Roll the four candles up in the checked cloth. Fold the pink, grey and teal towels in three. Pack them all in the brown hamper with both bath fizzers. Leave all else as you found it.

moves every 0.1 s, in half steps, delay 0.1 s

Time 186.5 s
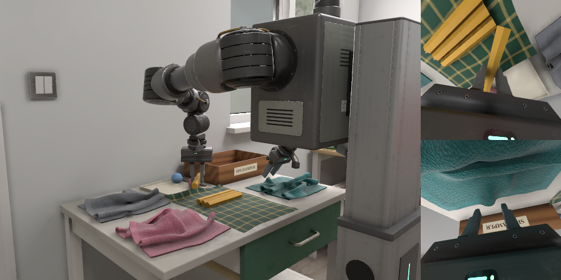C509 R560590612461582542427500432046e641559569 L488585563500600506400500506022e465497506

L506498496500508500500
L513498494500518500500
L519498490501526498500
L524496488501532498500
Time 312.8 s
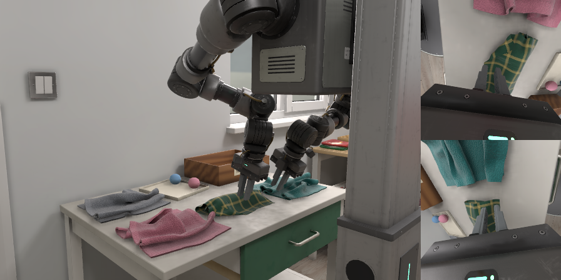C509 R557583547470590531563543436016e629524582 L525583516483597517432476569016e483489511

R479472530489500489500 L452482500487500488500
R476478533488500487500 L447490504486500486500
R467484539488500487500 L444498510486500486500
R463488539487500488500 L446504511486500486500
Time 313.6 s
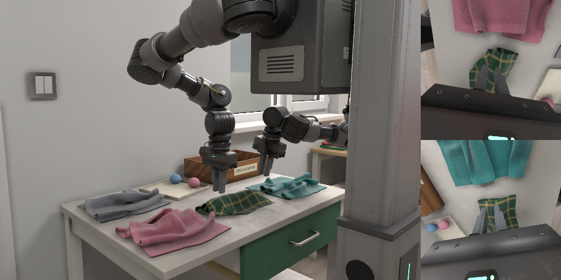C509 R547576559485598515568521430016e626541557 L507580518499600501430499572016e458480498

hold
hold
hold
R498494499 L498494499
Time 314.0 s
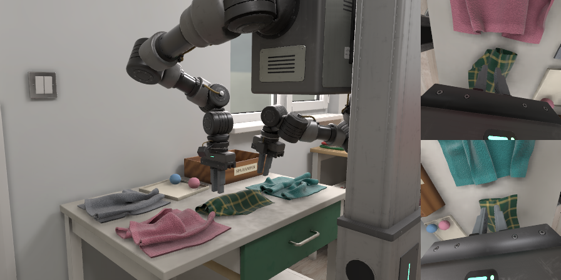C509 R547576559485598514568520430016e625542557 L506580518500600500430499572016e458480497

R500478500e499478508 L500478500e499474502
R500460500e500460506 L500460500e501456503
R500448500e499450504 L502448501e499448502
R501446498e499452504 L501446498e498450499
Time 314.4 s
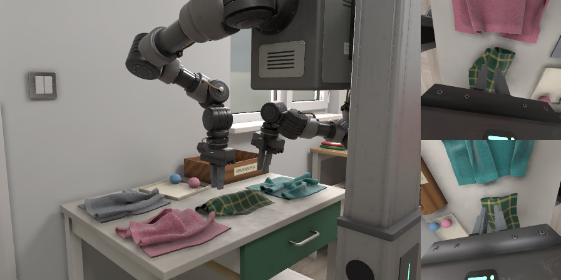C509 R547571560485598515568521430016e624537558 L506575518500600501430499572016e458475498

R501450498e499454504 L501450498e498452499
R498458499e501458498 L500458500e500456500
R500472500e502462490 L499472502e503466499
R500488500e504478491 L500488500
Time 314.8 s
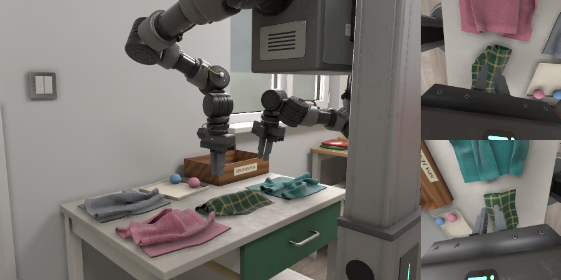C509 R547561559485598515568521430016e624528559 L506565518500600501430499572016e458465498

Re501494496 L501498498
hold
hold
hold
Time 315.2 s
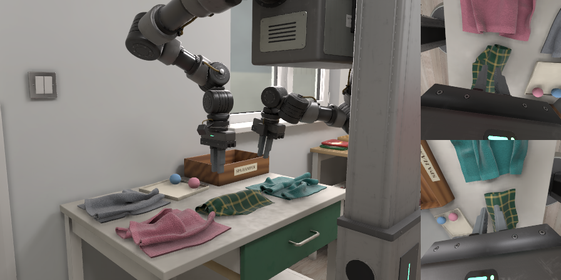C509 R547560559485598515568521430016e624525558 L506564518500600500430499572016e458463498

R500498500
B500500506
B500500521
B500500540
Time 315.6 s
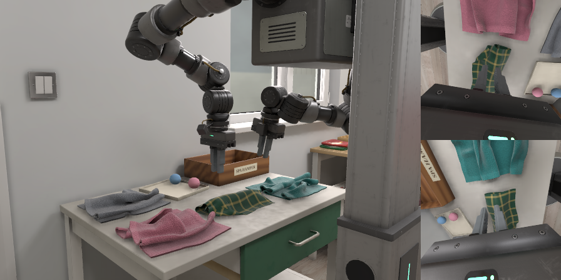C509 R546559559485598514569521430016e624525558 L506564518500600500430499571016e458463497

R496500499 L497500497 B500500555
B500500563
R497498497 B500500566
B500500562
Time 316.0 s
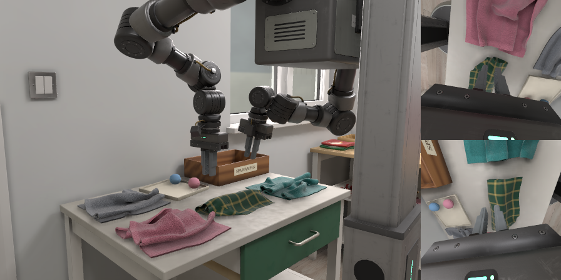C509 R532560554483598512578521441016e609525563 L498564507500600500420499561016e454463479

B500500551
B500500534
B500500515
R503500503 L501500503
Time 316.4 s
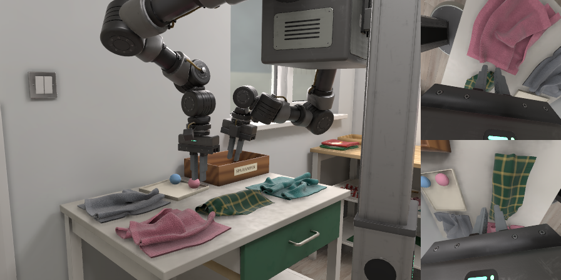C509 R519559545482598510586521453016e593525567 L492564493500600501412499548016e452463460

hold
L501500503
hold
hold
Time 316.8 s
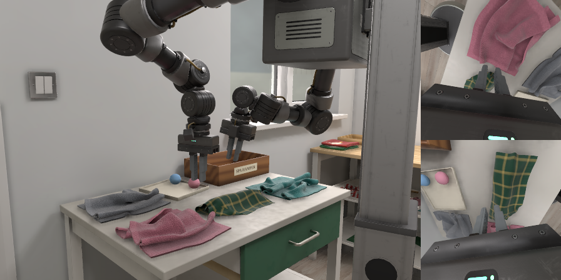C509 R519559545482598509586521454016e593525567 L492564494499600500412499547016e452463459

hold
L502500501
L504500506503504499500
L509500510505508498500
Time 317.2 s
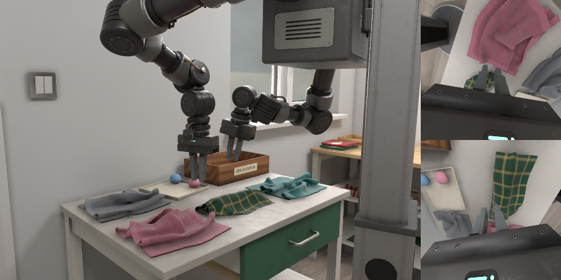C509 R519559545482598510586521454016e593525567 L492564493500600500412499547016e453463460

L513500516508510497500
L518498520508514497500e500514494
L522498526510520496500e501520492
L524498531514524497500e502522490
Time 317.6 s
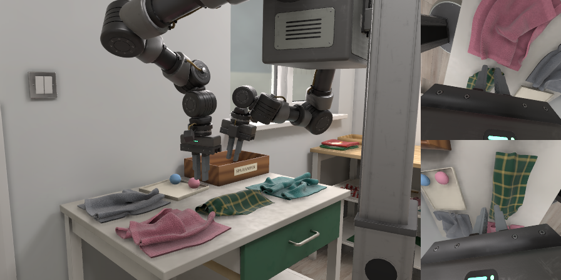C509 R519559545482598510586521454016e593525567 L495564497502600505416499554016e453465459

L527496539519526497500e501522487
L530492542520528497500e502526486
L531490547522530498500e502528486
L529486551526532500500e504530484
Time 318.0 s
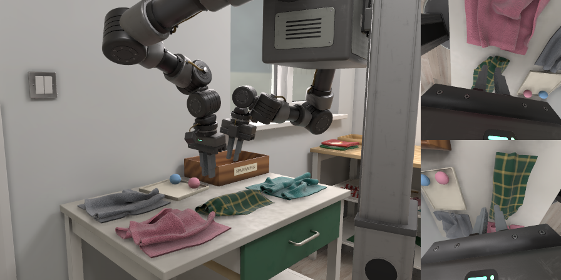C509 R519559545482598509586521454016e593525567 L500563504506599516427494568016e453470457

L528482552527534502500e504534480
L525480555530534506500e505536478
L522476558531534508500e507538477
L515472558533534513500e508538475
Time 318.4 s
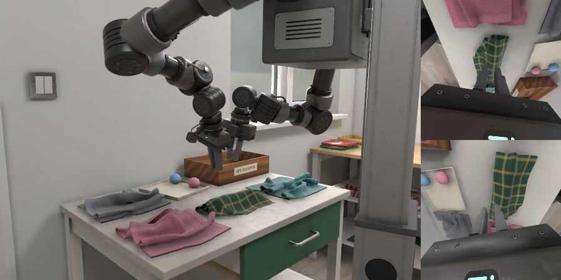C509 R519559545482598509586521454016e593525567 L506559515510594532445479581016e454476454

L508466559534534518500e509540473
L499464556532532522500e511542472
L490464552530530527500e512544470
L482462549530526532500e513546467
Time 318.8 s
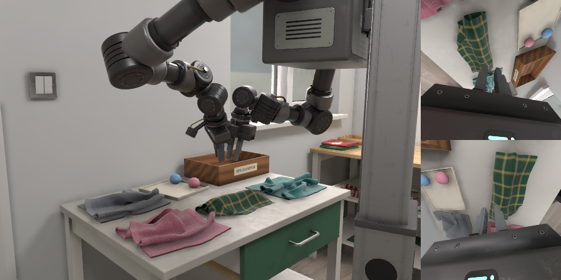C509 R519559545482598509586521454016e593525567 L508553527510586550469455584016e456484449

L474462543527524535500e515544467
L462462536524522538500e517544464
L454464529520518542500e518544462
L444466521516516545500e520544461
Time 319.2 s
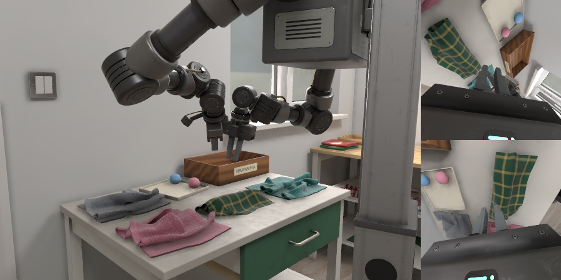C509 R519559545482598509586521454016e593525567 L503545536500576564497436576016e459493442

L436470513509512547500e522544461
L431474505504508545500e526544463
L425476498499504545500e528544464
L420478489496500542500e532544463
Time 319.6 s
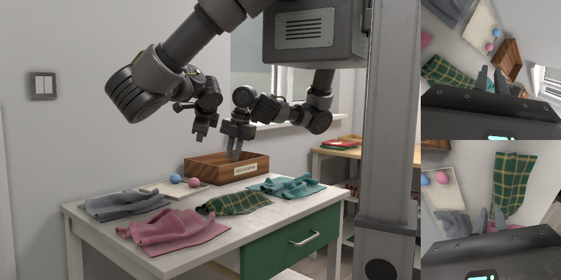C509 R519559545482598509586521454016e593525567 L490539540483569570525434571016e464501435

L414480483491494537500e539546466
L411486475488486530500e549550470
L407494464486476518500e560554475
L406508449484466502500e572556482
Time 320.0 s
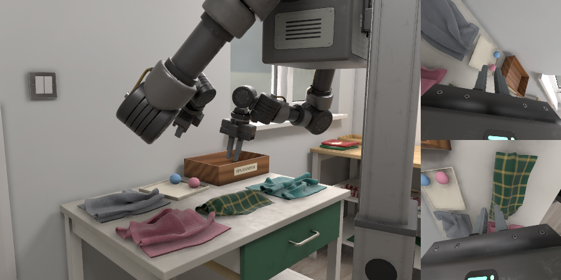C509 R519559545482598510586521454016e593525567 L472535536463566565538446576016e472512428

L411526432486458488500e577552486
L420542414486452477500e579546486
L435556398486450471500e574540487
L450562389487452467500e566530486
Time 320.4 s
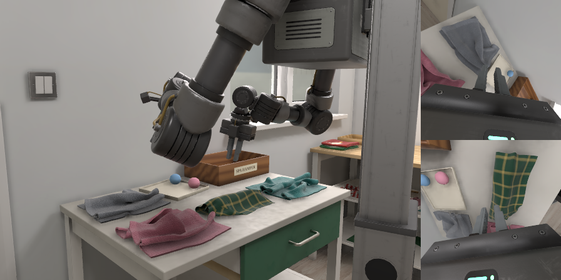C509 R519559545482598509586521454016e593525567 L454540522453576545512454588016e490524425

L462566379488454465500
L477562376487456467500
L488560379489460468500
L498554383490464470500e539514477
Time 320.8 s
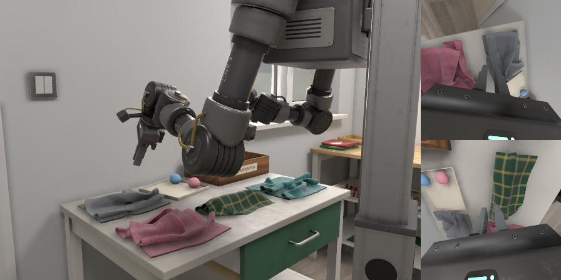C509 R519559545482598509586521454016e593525567 L446554498462589524473465590016e504530422

L507550391492466471500e533510477
L513542399493470474500e529508477
L516536412495474476500
L519532421496478479500
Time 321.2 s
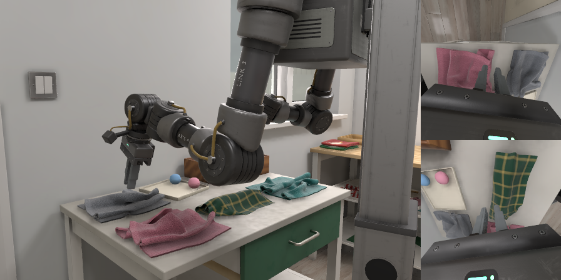C509 R519559545482598509586521454016e593525567 L447564475478597512447478582016e513532418

L518524434497482481500
L517520447497484486500
L516516461498488488500
L510510474499492493500
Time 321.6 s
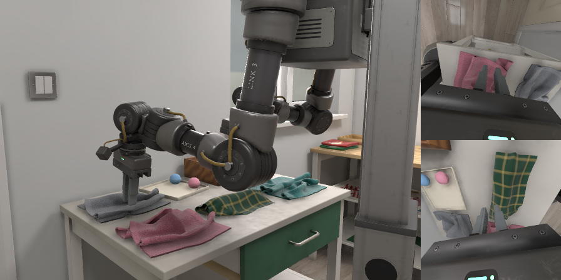C509 R519559545482598509586521454016e593525567 L451570460490599507434488574016e519533416

L507506483498496495500e497500490
hold
hold
hold
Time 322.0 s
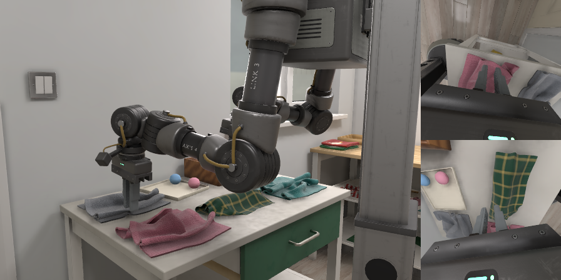C509 R519559545482598510586521454016e593525567 L452571456494600506430491571016e520534414

L500500504 B500500501
R498500499 B500500503
R497500497500498500500 L500500506 B500500507
R493500495 L499500508500502500500 B500500511
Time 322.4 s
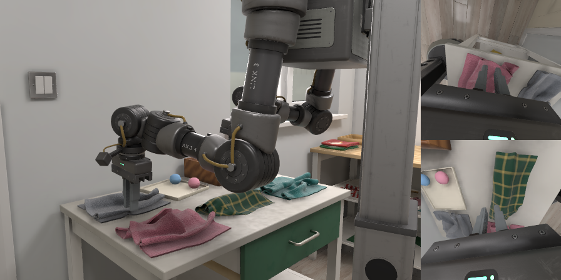C509 R518559545482598509586521454016e593525567 L452571457494600506430491571016e520534414

R490500492500496500500 L499500513500504500500 B500500514
R490500492 L500500517500504500500 B500500517
R492500493500498500500 L500500522500504500500 B500500519
R493500495500498500500 L498500525500506500500 B500500521
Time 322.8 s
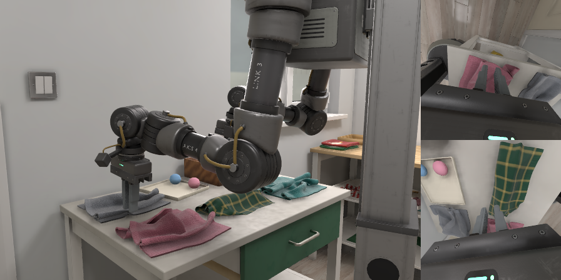C509 R514559541481598508589521459016e587526566 L452571454494600506429492570016e521533413

R493500495 L498498532502508501500 B500500522
R495498496500498500500 L499498534502508501500 B500500523
L498500536500508500500 B500500523
L498500538500508500500 B500500521
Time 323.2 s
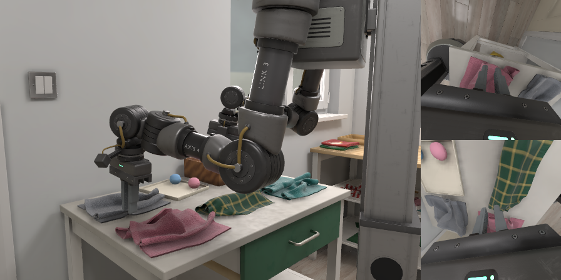C509 R507559536481598507592520466016e579526565 L453571452493600506428491569016e522533412

L497500540500508500500 B500500520
R501500503 L500500539500508500500 B500500518
R505500504500502500500 L499498534500508500500 B500500516
R506500507 L498498532500508500500 B500500513
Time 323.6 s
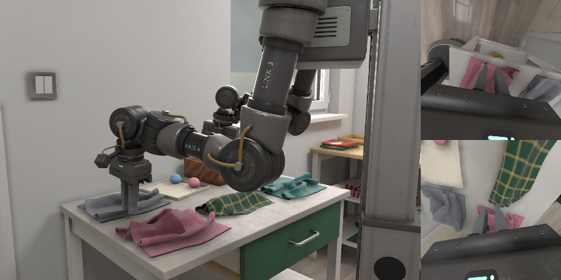C509 R503559531480598506594520472016e573526565 L452571452493600506428491569016e522532412

R506500507500502500500 L500500528500506500500 B500500510
R506500507500504500500 L499500523500506500500 B500500506
R508500507 L499500519
R510500508500502500500 L500500517500504500500
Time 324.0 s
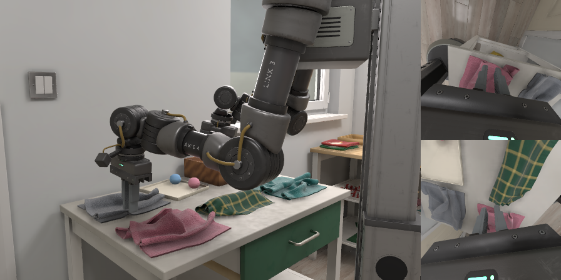C509 R502559530480598506594520473016e571526566 L452571454494600506429492570016e522532414

R508500507500502500500 L499500513
R505500504 L501500507
R501500503500502500500
R500500500 L500500500
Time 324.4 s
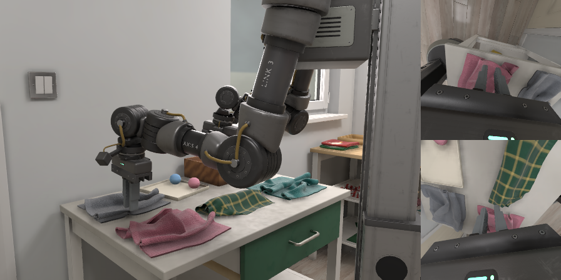C509 R503559531480598506594520472016e572525567 L452571457494600506430492571016e521531415

hold
hold
hold
R500504500 L500504500
R500518500e500518500 L500518500e500518500
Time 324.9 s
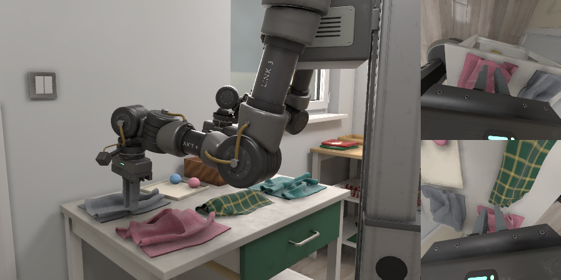C509 R503559532480598506594520471016e572525567 L452571457494600506430492571016e521531415

R500532500e499534502 L500532500e500534500
R500538500e499542504 L501540498e498544499
R500532500e499534502 L500532500e498536499
R500518500e500520500 L500518500e500520500
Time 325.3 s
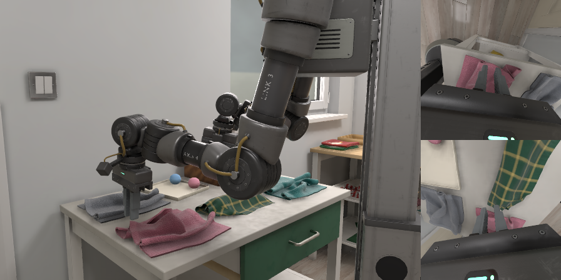C509 R503566532480598506594520471016e572531567 L452578457494600506430492571016e521537415

Re500506500
R500500500
hold
hold
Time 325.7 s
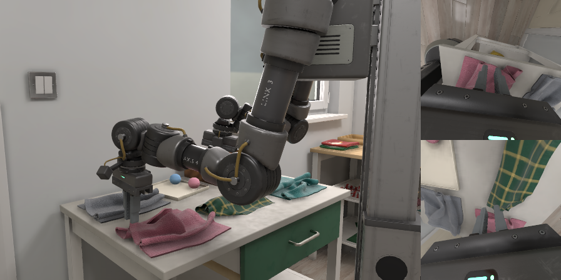C509 R503567532480598506594521471016e572533567 L452579457494600506430491571016e521539415

hold
R497508486499500497538 L502500501500500500538
R494516467497502497500
R490524451494504493500 L504502501498500499500
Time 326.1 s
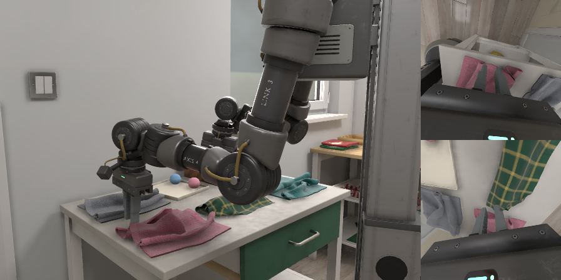C509 R503568530482598505594519471024e572534566 L452579457494600506430492571026e521539415

R488530439493504491500 L504504501497500497500
R489532437494506489500 L506506502
R489530437496510490500 L507506505497500497500
R491526442495512491500 L509506506497500497500
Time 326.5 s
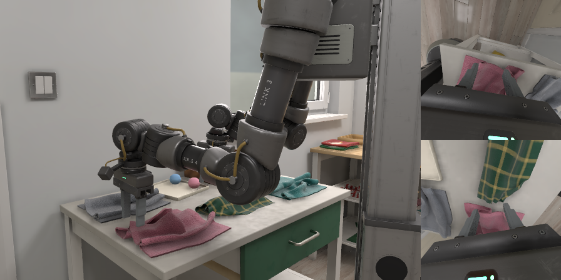C509 R501575518488599502594512467054e568537556 L453580458495600504430494571054e520539415

R493524448495514491500 L509504506497500497500
R496522451497520492500e474502462 L510506506496500494500
R497518454499526491500 L510508506494500493500
R498516458499530491500 L510510506494500493500
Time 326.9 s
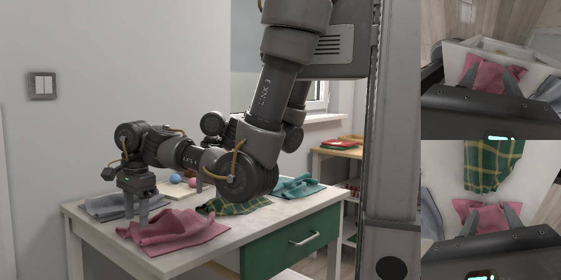C509 R499579507494600500589505455054e563538546 L455581459499600501430498571054e520539415

R496518462497532490500 L512512507493500495500
R495520464496532490500 L514514508492500493500
R494520467493530491500 L514514508492500493500
R495518476492522493500 L511512509494500493500
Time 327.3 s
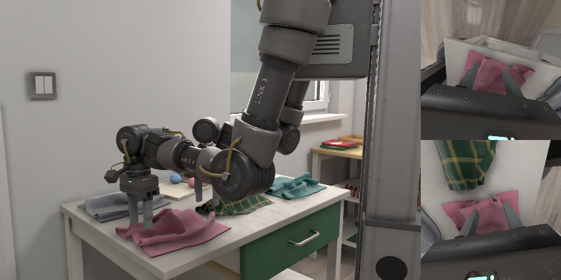C509 R498583499502600499577498436054e558538538 L458584460504600496430505571054e518538416

R493514484494516493500 L508510507
R497508492 L505506504
hold
hold
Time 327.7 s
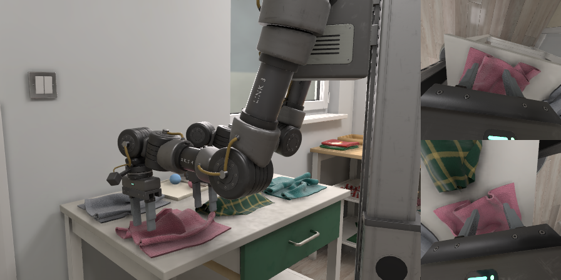C509 R497586496505600495570493429054e558539531 L459586462506600494430508571054e517538418

L500500500498500499500
hold
L500500500500500500500
R497504501 L501504503
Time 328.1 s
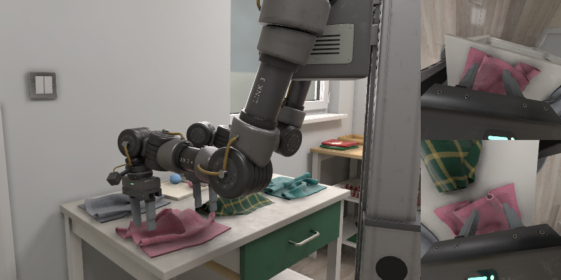C509 R497586496505600495570493429054e558539531 L459586462506600493430509571054e517538418

R492510499 L503512508
R488520497498500499500 L504520512
R486526497 L504526512
R490528498498502499500 L502528512
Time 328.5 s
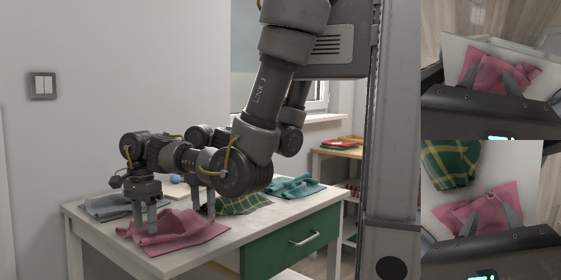C509 R496589496506600494570492429054e558539528 L460589463506600494430509571054e517538419

R494526498 L502526505
R500524500 L501522503
R502520501 L502520501
R502516501 L500516500
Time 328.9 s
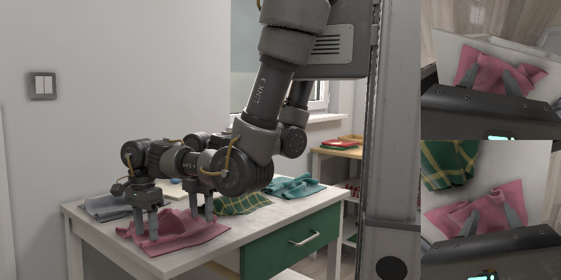C509 R495594496506600494569491429054e560539522 L460594465506600494430509571054e518538420

R500510500 L500510500
R498506499 L500506500
hold
hold
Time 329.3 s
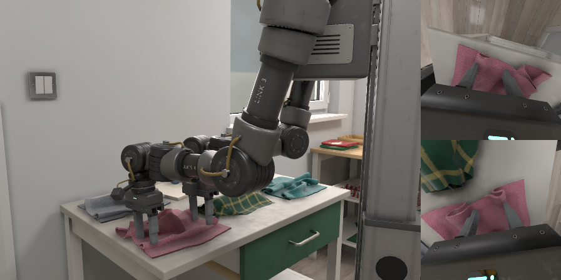C509 R495596496506600494569491429054e560539520 L460596465506600494430509571054e518538421

hold
hold
L500502500
R501504503 L500504500
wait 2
R500504500 L500502500
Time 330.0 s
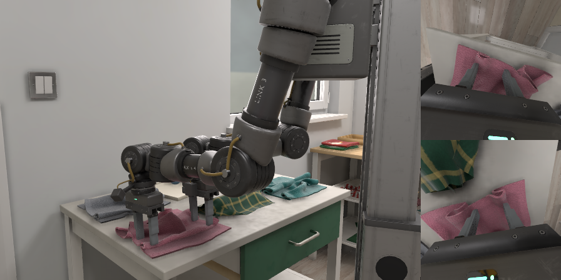C509 R495596496506600494570491429054e561539519 L460597465506600494430509571054e518538421

hold
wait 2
R502502501500500500497 L500502500500500500497
R502504501 L500504500
hold
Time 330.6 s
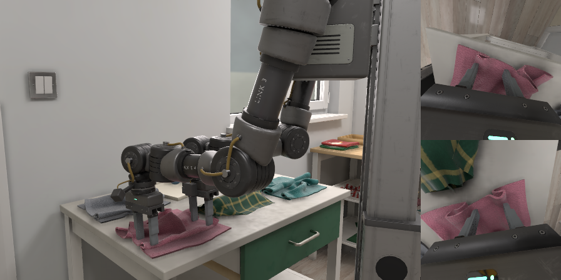C509 R495596496506600493570491429054e561539519 L460597465506600494430509571054e518538421

R500504500502500501497 L498502499500500500497
hold
R499502502500500500497 L500504500500500500497
L500504500
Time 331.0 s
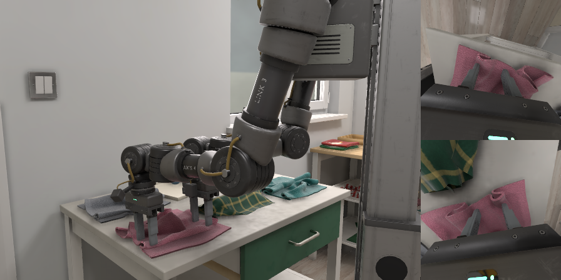C509 R495597496505600494570492429048e561539519 L460597464506600493430509571049e518538421

R500502500500500500497 L500504500500500500497
R500504500
R500504500500500500497 L500504500500500500497
hold
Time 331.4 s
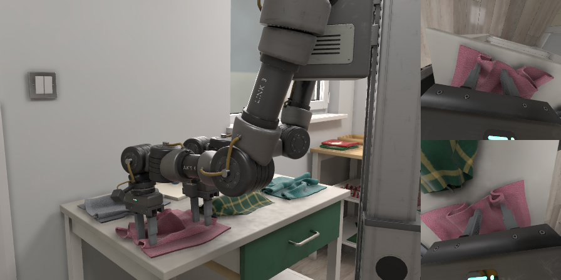C509 R495597496506600493570491429042e561539519 L460597464506600493430509571044e518538421

R499504502500500500497 L500504500502500501497
hold
R499504502502500501497 L500504500500500500497
hold
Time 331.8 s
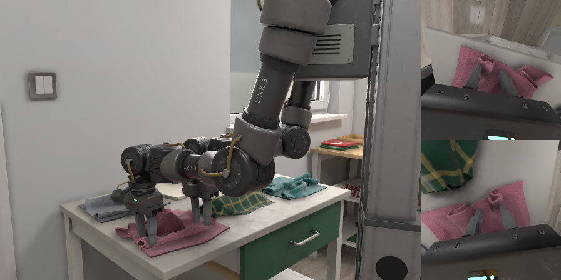C509 R495597496506600493570491429037e561539518 L460597464506600494430509571038e518538421

R499504502500500500497 L497506501500500500497
R499504502500500500500
L497504501
hold
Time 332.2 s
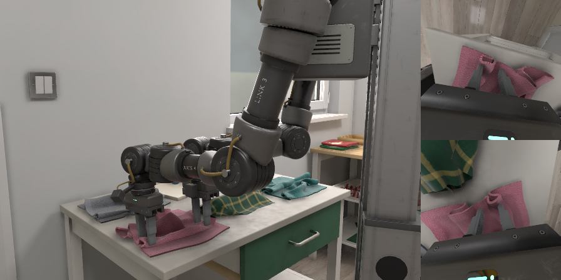C509 R495597496506600493570491429032e561539518 L460597464506600493430509571034e518538421

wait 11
R499506502500500500497 L500504500502500501497
R499504502
hold
R497504501502500501497 L497504501500500500497
